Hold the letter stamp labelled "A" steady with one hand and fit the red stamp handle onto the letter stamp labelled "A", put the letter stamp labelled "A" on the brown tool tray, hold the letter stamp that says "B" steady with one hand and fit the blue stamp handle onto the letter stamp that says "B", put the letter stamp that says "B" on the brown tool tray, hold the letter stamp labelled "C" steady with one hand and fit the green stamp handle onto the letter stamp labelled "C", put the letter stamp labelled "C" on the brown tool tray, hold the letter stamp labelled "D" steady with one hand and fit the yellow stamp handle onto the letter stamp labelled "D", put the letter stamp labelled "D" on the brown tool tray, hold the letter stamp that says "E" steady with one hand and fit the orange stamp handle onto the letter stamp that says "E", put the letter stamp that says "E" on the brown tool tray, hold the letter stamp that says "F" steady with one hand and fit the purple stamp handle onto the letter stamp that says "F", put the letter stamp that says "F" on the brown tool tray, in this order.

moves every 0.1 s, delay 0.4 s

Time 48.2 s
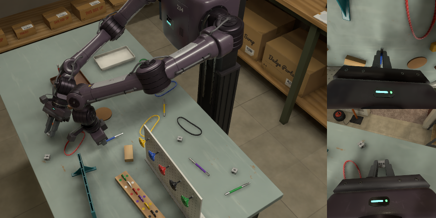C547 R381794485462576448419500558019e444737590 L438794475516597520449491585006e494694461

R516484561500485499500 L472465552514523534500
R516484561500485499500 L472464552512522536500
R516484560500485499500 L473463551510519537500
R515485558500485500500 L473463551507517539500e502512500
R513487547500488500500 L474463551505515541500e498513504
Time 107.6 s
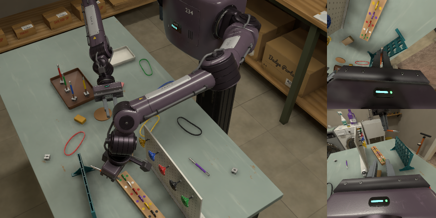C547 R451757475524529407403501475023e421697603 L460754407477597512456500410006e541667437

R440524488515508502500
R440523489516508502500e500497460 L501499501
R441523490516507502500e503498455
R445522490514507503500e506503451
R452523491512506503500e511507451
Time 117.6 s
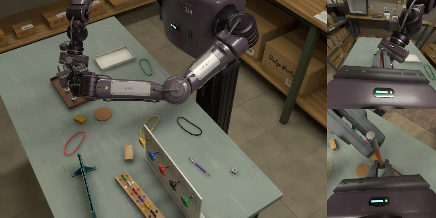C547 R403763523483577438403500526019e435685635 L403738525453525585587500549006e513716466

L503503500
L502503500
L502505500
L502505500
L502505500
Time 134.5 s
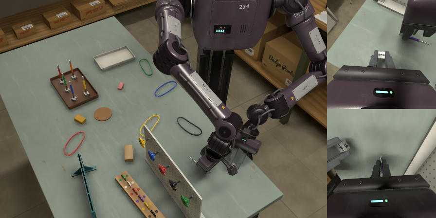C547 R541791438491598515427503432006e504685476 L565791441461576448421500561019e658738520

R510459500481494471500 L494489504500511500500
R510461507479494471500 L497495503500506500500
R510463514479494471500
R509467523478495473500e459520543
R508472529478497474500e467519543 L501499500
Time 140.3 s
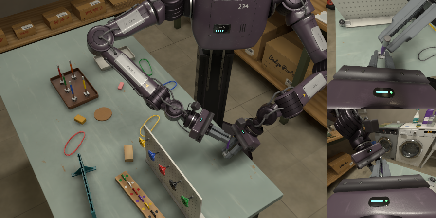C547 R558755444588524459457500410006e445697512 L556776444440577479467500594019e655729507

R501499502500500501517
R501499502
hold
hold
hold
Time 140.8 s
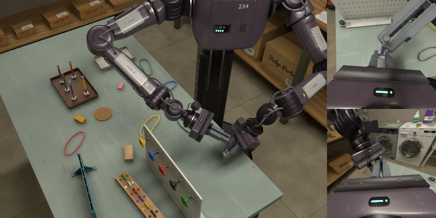C547 R558754444588525459457500410006e444697512 L556776444440577479467500594019e655729507

hold
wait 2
R495498504
R488496507
R483489509
R481481511
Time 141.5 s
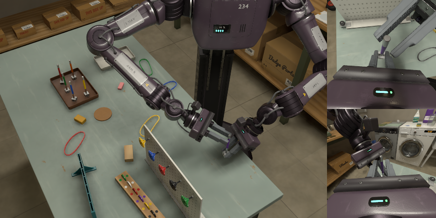C547 R558754445588525459457500409023e444696512 L556775444439577479467500594019e655729507

R484470509
R490464506
R496468503
R500475502e497491506
R501486501
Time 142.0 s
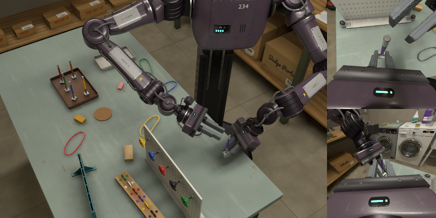C547 R551750448587525459457500410023e440693520 L556775444439577479467500594019e655729507

hold
hold
hold
hold
B497496494
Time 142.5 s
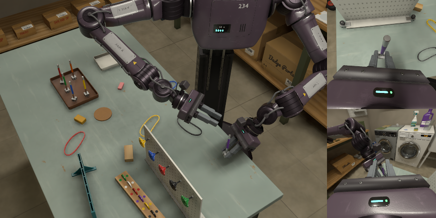C547 R547735449587526459457500409023e436688528 L556775444439577479467500594019e655729507

B491488483
B483480471
B477472461
B471465451
B466460442
B462457436
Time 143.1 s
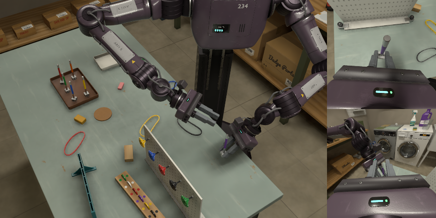C547 R541736452586526456454500411023e429688538 L549776446438576481471499596019e647729506

B460454431
B458451427
B457451427
B457452428
B459453430
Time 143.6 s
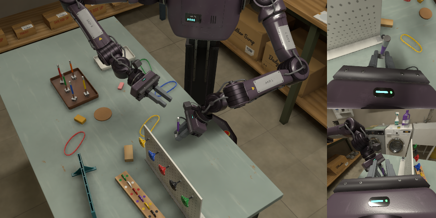C547 R499735475576525441439500421023e408688576 L507775468436577493489500599019e617729507

B462456435
B466461443
B471466451
B478473460
B484480471
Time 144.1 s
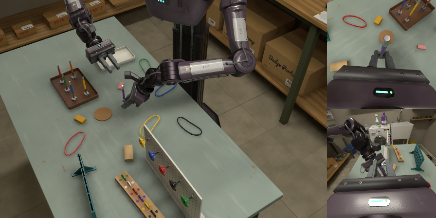C547 R449735521557525422419500441023e389688643 L454775512437577511517500599019e571729519

B490488482
hold
hold
hold
hold
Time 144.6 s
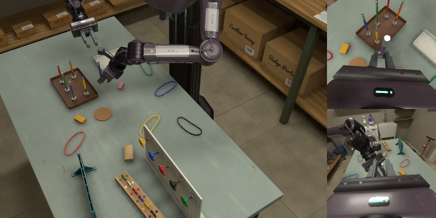C547 R424735558542525413410500457023e388688689 L427775549440577522534500594019e543729534

hold
hold
hold
hold
hold
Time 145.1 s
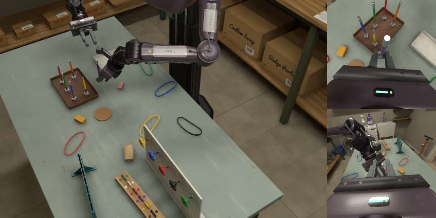C547 R424735558541526413410500457023e388688690 L427775548440577523535500594019e543729534

hold
R495495506 L499491502500498500500
R487491513 L496482503500496500500
R479487519 L490473506500492500500
R475485521 L482467509500487500500
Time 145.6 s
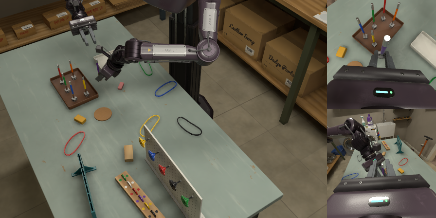C547 R424735558541525413410500457023e388688690 L427775549440577523535500594019e543729534

R477486518 L474474513500481500500
R483490513 L468486515500477500500
R492494507 L468508515500476500500
L470527514499477501500
L476543512499480501500e482513519
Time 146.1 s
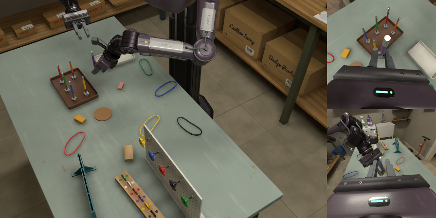C547 R415730566541525412409500458023e392686700 L422765551438577515523500597019e538727534

L483550509500485501500e487509514
L489549505500490501500e490506511
L493544502500494500500
L495534500
L497526500499499501500
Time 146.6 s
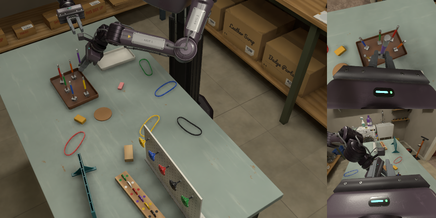C547 R410728569541525412410500457023e395686703 L403775560438577486478500597019e521733544

L499517499
L501511500
L501506500
L501504501
L502502500
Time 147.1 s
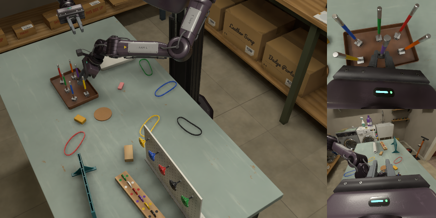C547 R410728569541525412410500457023e395685703 L399795561439577480469500595019e517735548

hold
hold
hold
L501499500500500500515
hold
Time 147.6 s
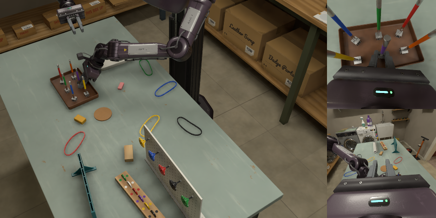C547 R410728569541525412410500457023e395685703 L399798560439576480470500595019e517735549

hold
hold
hold
hold
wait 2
R501494500 L505495502
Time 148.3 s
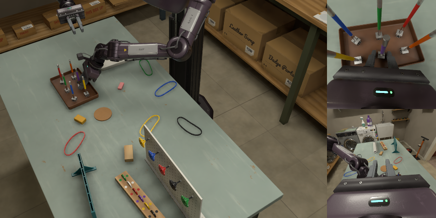C547 R410728569541525412410500457023e395685703 L399798560439577480470500595035e517735549

R501489500 L510489503
R502485501 L515479505
R502484501 L519470505e513499492
R502485500 L519458506e512499493
R502488500 L517449505e507502499
R501492500 L514446505e499506507
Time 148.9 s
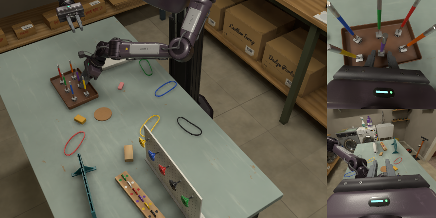C547 R410724569541525413410500457023e395685704 L402793562439576480470500595034e521736547

L510448503e491508513
L507459502e487507515
L505474501
R502500500 L503487500
L502495500
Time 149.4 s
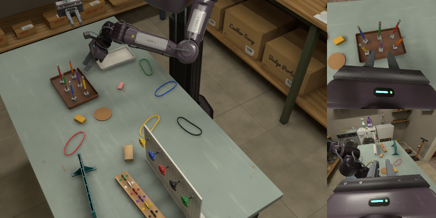C547 R410719569541525413410500457023e396685705 L411767564438576480470500595034e524738547

hold
hold
hold
hold
hold
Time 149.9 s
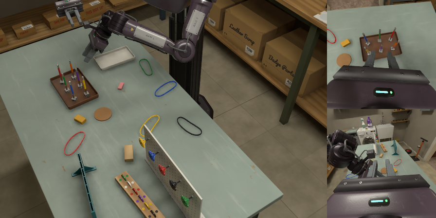C547 R410719569541525412410500457023e396685705 L412760564439576480470500595034e521739551

hold
hold
hold
hold
hold
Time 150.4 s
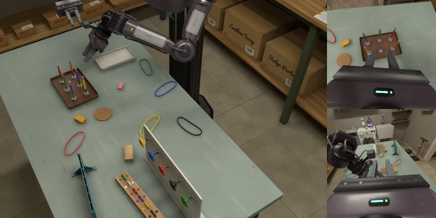C547 R410719569541525413410500457023e396685705 L412760564439577480470500595034e521739551

hold
hold
hold
hold
hold
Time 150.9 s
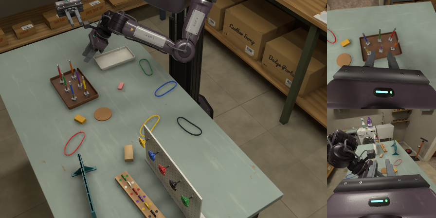C547 R410719569541525413410500457023e396685705 L412760564439577480470500595034e521739551

done
